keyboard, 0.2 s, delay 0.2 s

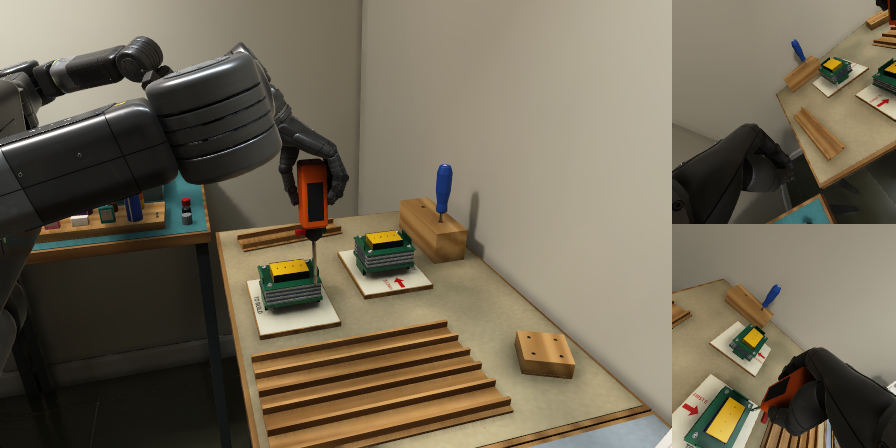R -40 312 782, 2 100 -6, 96 0 29, 36, tips 16 21 124, 20 71 126, 3 72 125, -13 72 121, -28 68 109. L -283 326 1074, 1 100 0, -96 1 -29, 0, tips 14 -41 125, 21 -51 126, 4 -52 125, -13 -51 122, -27 -53 109. Base. Camera 529, 0 42 91, 100 0 0

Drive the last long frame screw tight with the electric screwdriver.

R> x15 thumb -1 0 0
